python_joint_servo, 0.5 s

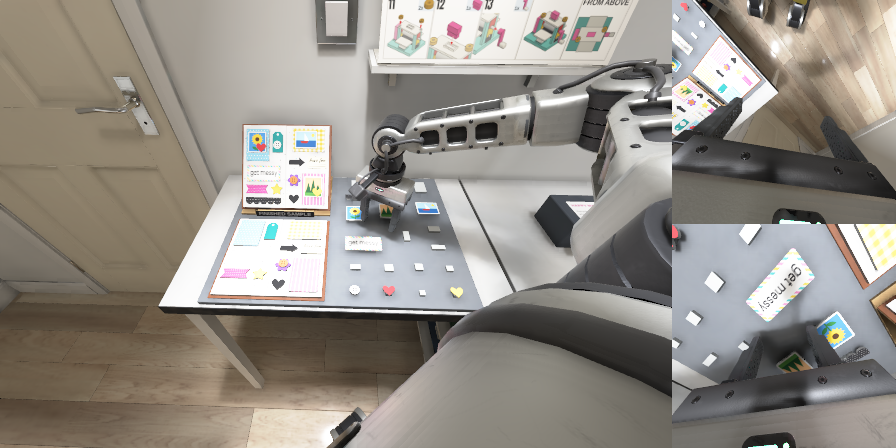R joints 91 72 -110 104 -94 71 -81, 399 -372 853, 0 0 -100, 92 39 0, 61. L joints 144 26 -112 88 -43 98 -124, 388 110 1228, 0 0 -100, 0 100 0, 110. Torso joints 409. Base. Head -35 46. Camera 106 -46 1283, 57 -40 -72, -57 -82 0
right.servo_j([1.583, 1.261, -1.925, 1.810, -1.649, 1.238, -1.409])
right.gripper.move(0.061)
left.servo_j([2.520, 0.454, -1.956, 1.534, -0.749, 1.709, -2.172])
left.gripper.move(0.110)
torso.move(0.409)
base.move(0.000, 0.000, 0.000)
head.move(-0.610, 0.805)

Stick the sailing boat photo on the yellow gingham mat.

right.servo_j([1.547, 1.423, -1.882, 1.554, -1.574, 1.236, -2.220])
right.gripper.move(0.069)
